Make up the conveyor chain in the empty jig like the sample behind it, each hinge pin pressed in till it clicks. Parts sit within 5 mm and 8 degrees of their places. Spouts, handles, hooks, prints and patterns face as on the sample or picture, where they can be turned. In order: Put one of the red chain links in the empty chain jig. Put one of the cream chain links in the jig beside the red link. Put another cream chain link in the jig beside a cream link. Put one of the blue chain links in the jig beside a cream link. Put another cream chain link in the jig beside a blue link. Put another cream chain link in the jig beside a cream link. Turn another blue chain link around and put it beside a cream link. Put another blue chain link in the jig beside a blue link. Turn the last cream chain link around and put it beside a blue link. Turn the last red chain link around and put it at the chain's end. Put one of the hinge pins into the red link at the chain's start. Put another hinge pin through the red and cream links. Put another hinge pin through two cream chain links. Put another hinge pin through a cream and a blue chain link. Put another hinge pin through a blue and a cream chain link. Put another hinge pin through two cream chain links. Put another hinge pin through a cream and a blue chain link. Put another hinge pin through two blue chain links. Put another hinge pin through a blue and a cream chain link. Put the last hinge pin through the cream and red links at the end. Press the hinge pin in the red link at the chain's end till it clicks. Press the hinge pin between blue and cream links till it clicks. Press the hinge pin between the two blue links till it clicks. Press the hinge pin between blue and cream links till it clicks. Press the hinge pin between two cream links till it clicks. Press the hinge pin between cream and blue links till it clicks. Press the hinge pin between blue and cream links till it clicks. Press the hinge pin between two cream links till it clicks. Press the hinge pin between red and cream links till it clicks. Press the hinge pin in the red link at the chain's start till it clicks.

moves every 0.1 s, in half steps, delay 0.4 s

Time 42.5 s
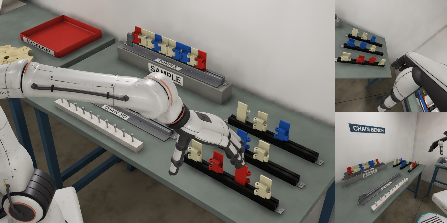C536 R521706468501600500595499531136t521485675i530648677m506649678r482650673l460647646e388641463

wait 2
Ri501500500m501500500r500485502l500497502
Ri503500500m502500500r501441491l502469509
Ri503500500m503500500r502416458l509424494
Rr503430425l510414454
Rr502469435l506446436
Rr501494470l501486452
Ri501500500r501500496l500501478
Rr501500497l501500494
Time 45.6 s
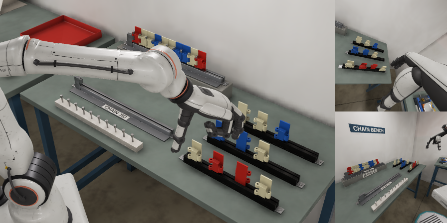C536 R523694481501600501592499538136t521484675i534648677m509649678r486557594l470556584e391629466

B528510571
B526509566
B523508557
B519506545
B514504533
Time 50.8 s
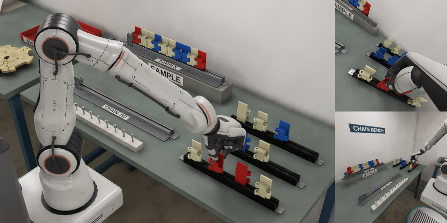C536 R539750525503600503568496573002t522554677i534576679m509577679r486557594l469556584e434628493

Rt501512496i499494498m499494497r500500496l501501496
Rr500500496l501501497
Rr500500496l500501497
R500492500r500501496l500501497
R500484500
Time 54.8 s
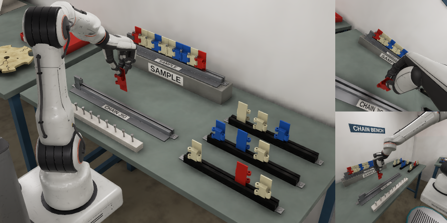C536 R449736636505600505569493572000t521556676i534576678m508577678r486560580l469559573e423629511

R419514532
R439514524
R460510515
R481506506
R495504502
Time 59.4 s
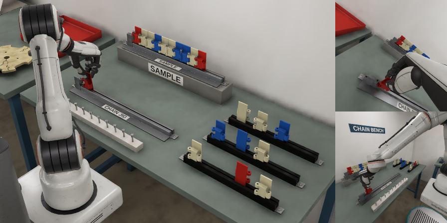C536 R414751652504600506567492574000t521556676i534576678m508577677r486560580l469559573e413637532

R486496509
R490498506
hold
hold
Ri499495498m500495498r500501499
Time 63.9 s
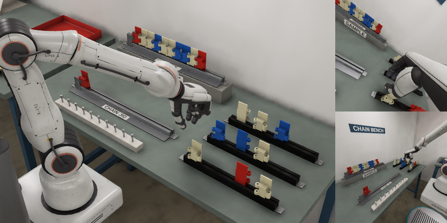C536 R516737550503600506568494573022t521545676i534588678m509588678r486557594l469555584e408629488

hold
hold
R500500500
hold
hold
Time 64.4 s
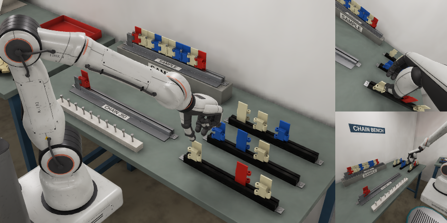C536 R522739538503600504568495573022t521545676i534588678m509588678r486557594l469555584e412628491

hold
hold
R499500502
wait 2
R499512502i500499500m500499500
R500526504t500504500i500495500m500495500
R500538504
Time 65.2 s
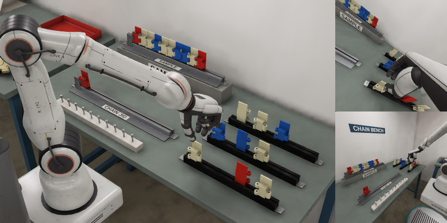C536 R522739538503600504568495573022t521545676i534588678m509588678r486557594l469555584e412628491

R501544503t500504500i500494500m500495500
R500540500t500504500i500494500m500495500
R498528499500500500500t500504500i500494500m500495500
R498514499t500504500i500494500m500495500
Rt500504500i500494500m500495500
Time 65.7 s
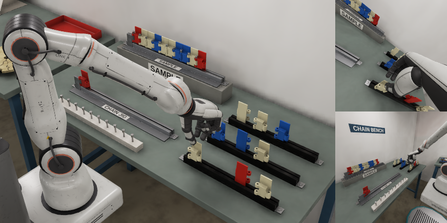C536 R522745539503600503568495573015t521548676i534584678m509584678r486557594l469555584e415628491

Rt500504500m500495500
Rt500501499i499498499m500499499
Rt501506498i499497498m499498498r500501498l501500499
Rt501511496i498495497m499496497r500500496l501501496
Rt501512496r500500496
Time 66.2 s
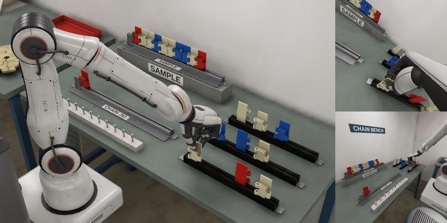C536 R522750539503600503568496573002t521553677i534575679m509577678r486557594l469555584e420628492

Ri499494498r500500496l501501496
Rm500495498r500500496l501501497
R500492500r500501496l501501497
R500484500r500501496l500501497
R500472500
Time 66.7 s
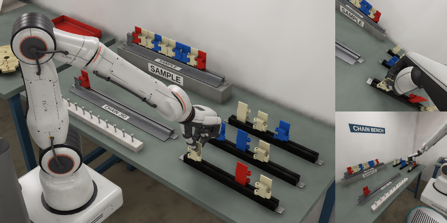C536 R522751539503600503568495573000t521554676i533575678m509576677r486557590l470556581e420628492

R499462502r500501496l500501497
R493458512
R487460529i498495498r500501496l500501497
R477472551
R467484571r499502498
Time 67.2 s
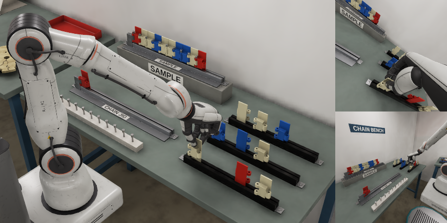C536 R522746539503600503568495573000t521554676i534574678m509576677r486558585l470558576e417628492

R456494585
R450498593
R447500599503500499500
R446500596
R445500593
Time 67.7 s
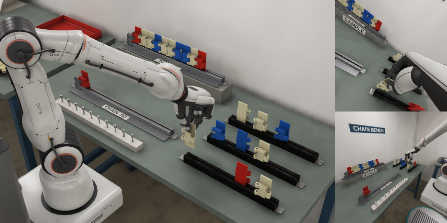C536 R516739552503600503568496573000t521554676i534574678m509576677r486560580l469559573e411628489

R447500585
R445500582
R442500578504500500500
R438502580
R433502582
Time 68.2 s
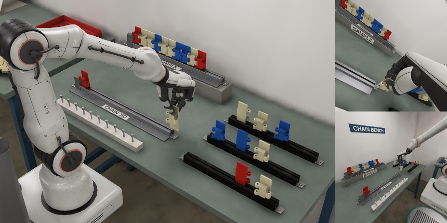C536 R502739578504600503568495573000t521554676i534574678m509576677r486560580l469559573e414628486

R426502583
R421502580
R421502575
R418502572503498499500
R415502570
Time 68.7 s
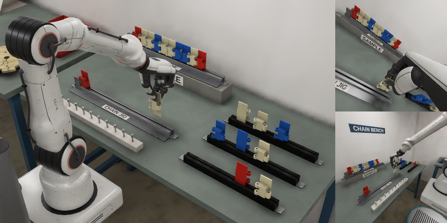C536 R485740600504600504568494573000t521554676i534574678m509576677r486560580l469559573e420628490

R412500566
R411500564
R409500560
R408502557
R406502556502500501500
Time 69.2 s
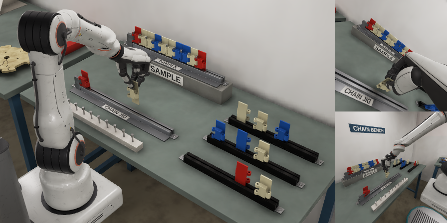C536 R463740620505600504568493573000t521554676i534574678m509576677r486560580l469559573e423628500

R409502551
R414502547
R430504537
R449506527
R469506515
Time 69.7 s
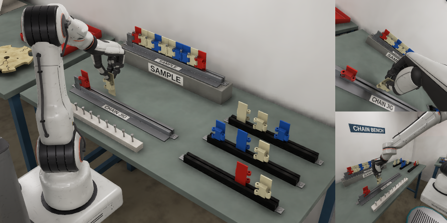C536 R437741637505600505568493573000t521554676i534574678m509576677r486560580l469559573e421630514

R488504505
R498502499
R501500498502500501500
hold
hold
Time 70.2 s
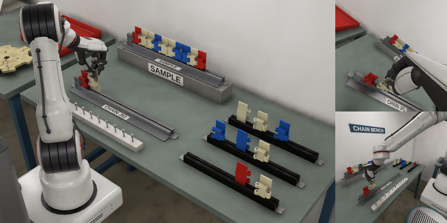C536 R423743645505600505568493573000t521554676i534574678m509576677r486560580l469559573e416633523

hold
hold
R502496496
R503496495
hold
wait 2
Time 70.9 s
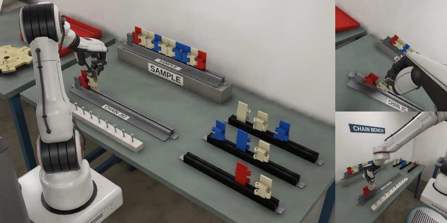C536 R422743645505600505568493573000t521554676i534574678m509576677r486560580l469559573e416633524

R500498500
R499500502501502498500
R498502504500502496500
R498504504
R499508502
R501510498500502500500
R501510498
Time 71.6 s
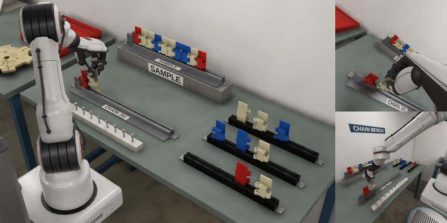C536 R423743645505600505568492573000t521554676i534574678m509576677r486560580l469559573e416633524

R501508498
R502508496
R502508496
R501510498
R501510498
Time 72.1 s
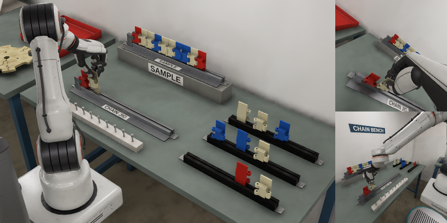C536 R422746646507600505569492572000t521554676i534574678m509576677r486560580l469559573e415634526

R499508497
R499506497
R501504498
R501502498
R501502498
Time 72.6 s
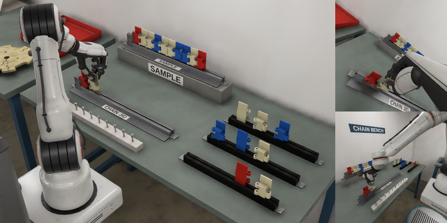C536 R422749646507600505569491572000t521554676i534574678m509576677r486560580l469559573e415635528

R501504498
hold
R499498497
hold
R501498498
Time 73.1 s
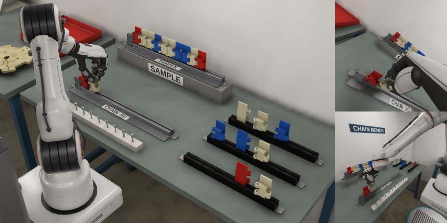C536 R422751646507600505569492572000t521554676i534574678m509576677r486560580l469559573e415635529

hold
hold
hold
R496496500
R491496504
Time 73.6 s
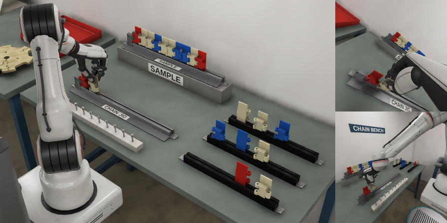C536 R422751646507600505569491572000t521554676i534574678m509576677r486560580l469559573e415636529

R488496509
R485496510
R486498509
R490498506
R496498503i499496499r500501499
hold
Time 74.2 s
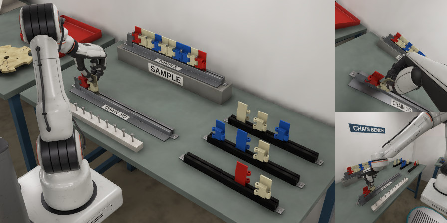C536 R421750648507600505569491572000t521554676i534574678m509576677r486560580l469559573e414636530

hold
R499498497t501509497
Rt500504499i500498499m500498499
R500498496t500499500i500501500m500501500
R500496496
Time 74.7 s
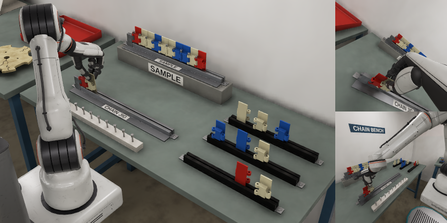C536 R418750649507600505569491572000t521554676i534575678m509576677r486561580l469559573e413637531

R499490497t500499500i500502500m500502500
R501484498t500498500i500503500m500502500
R505470496t500496500i500504500m500504500
R513458493t500491500i500512500m500510500r500498506l501498505
R531454489t500494500i500510500r500498505l500498504
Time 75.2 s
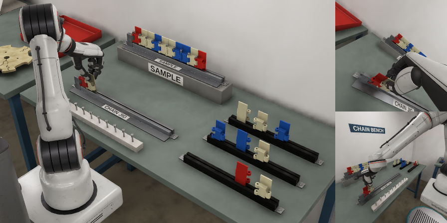C536 R418750649507600505569491572003t521553676i534576678m509577678r486561580l469559573e413637531

R554460484r500498510l501497508
R577474475
R596486470r500499506l500500504
R604494467499500502500r500500503l501500503
R607496467r500500503
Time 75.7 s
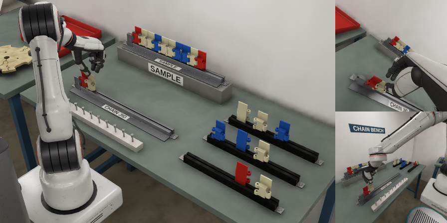C536 R423741648507600505569491572021t521545676i534587678m509587678r486559585l469557577e416634525

R608498465r500500502l501500502
R608498465
R607496462l500500501
R608496460500500500500
R607496462
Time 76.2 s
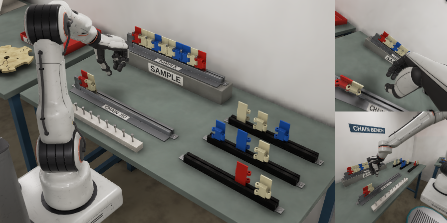C536 R446739641506600505569493572022t521545676i534588678m509588678r486558593l470556583e422631518

R605496461
R604496458
R605496457
R606496455500500500500
R603496453
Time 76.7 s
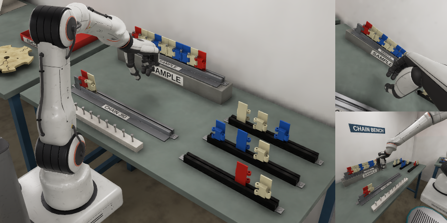C536 R475739632505600505568493573022t521545676i534588678m509588678r486558594l470556584e427630512

R603496453
R603498453
R602498450
R603496449498500499500
R602496446
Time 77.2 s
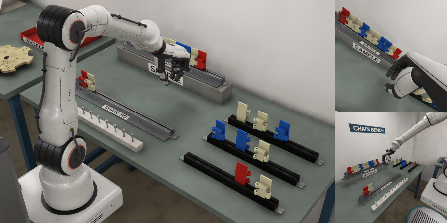C536 R504738620504600505568494573022t521545676i534588678m509588678r486558594l470556584e433630511

R599498447
R597498446
R598498444
R597496443500500500500
R597496443
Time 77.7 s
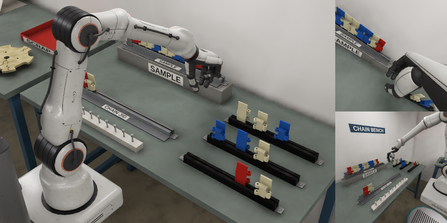C536 R532738608504600504568495573022t521545676i534588678m509588678r486558594l470556584e442632512

R597496443
R595498442
R587500444
R579500450
R562502461500500500500
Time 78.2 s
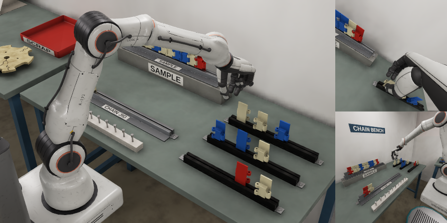C536 R558737593503600504568495573022t521545676i534588678m509588678r486558594l470556584e455637513

R544504474
R521504486
R506502494
hold
hold
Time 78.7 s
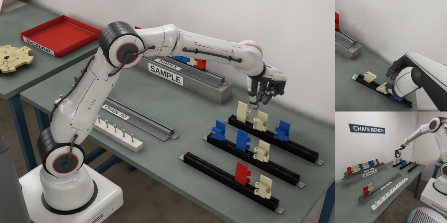C536 R581738579502600504568496573022t521545676i534588678m509588678r486558594l470556584e469644512

hold
hold
hold
R496498500
hold
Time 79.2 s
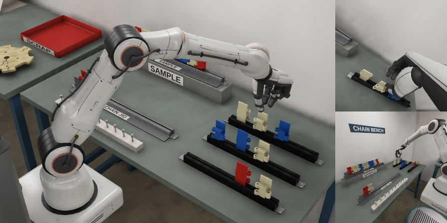C536 R584739578503600504568495573022t521545676i534588678m509588678r486558594l470556584e472646512

R497498501
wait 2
R497510501t501501501i500497500m500498501
R499522502t501504501i500494500m500495501
R499538502m500495500
R500544500t500506500i500494500m500493500
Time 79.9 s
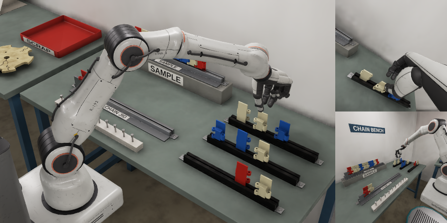C536 R584739578503600504568495573022t521545676i534588678m509588678r486558594l470556584e471646512

R498540499t500506500i500494500m500494500
R498524499t500506500i500494500m500494500
R496510498t500506499i500494499m500493499
Rt500506499i500495499
R498498499t500504499i499498500m500498499
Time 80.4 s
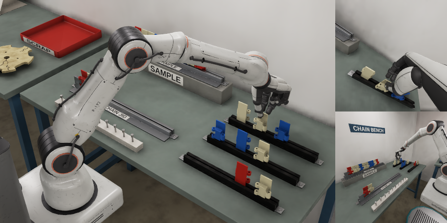C536 R584748578502600504568496573010t522550677i534581678m509581679r486558594l470556584e474648513

Rt501509497i499497499m499497498r500500497l501500498
Rt501513496i498495498m499495497r500500496l501501496
Rt501513495m499494496r500500496
Rt501513496i499493498m499493497r500500496l501501496
Rr500500496l501501497
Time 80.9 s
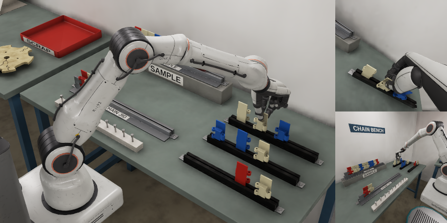C536 R584750578503600504568495573001t522554677i534576679m509576679r486557594l470556584e475648513

R498496499r500500496l500501497
R498492499r500501496l500501497
R498484499
R498470499r500501496l500501497
R498458499
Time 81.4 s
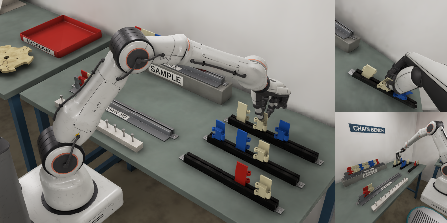C536 R584750578503600504568495573000t521555677i534575678m508576678r486557587l470557578e475648513

R493444501i498494497r499501497l500501497
R486432504
R476422507m500494497r499502498
R466418513
R451422519
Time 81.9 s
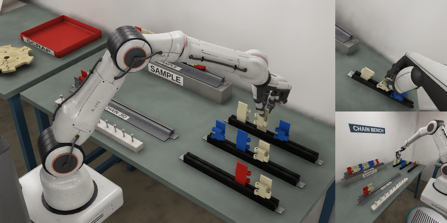C536 R584743578503600504568495573000t521555677i534575678m508576678r486559582l469559574e473647513

R437436525
R421458528
R411474534500500500500
R403492536
R399502539
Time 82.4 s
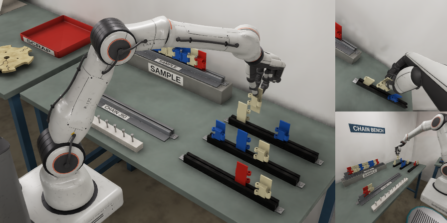C536 R575724582503600504568495573000t521555677i534575678m509576678r486560580l469559572e463640511

R398510538
R399512536
R399514536
R400514537
R399516539500498500500
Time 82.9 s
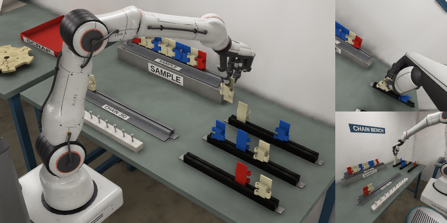C536 R550720592504600504568494573000t521555677i534575678m509576678r486560580l469559572e446633508

R399516539
R399516536502500501500
R400516537
R398516538
R400516537
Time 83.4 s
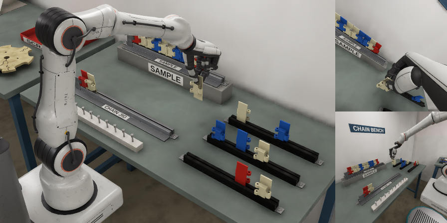C536 R523725602505600504568494573000t521555677i534575678m509576678r486560580l469559572e433629504

R400516537
R399516539
R400516537
R400516537
R399518536502500501500
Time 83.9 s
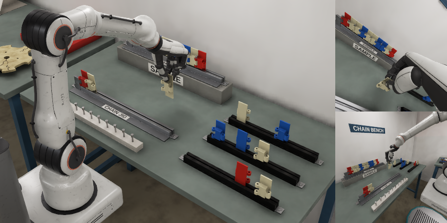C536 R496729613505600505568493573000t521555677i534575678m509576678r486560580l469559572e426628500

R400518537
R402518538
R402516538
R400516537
R401516535
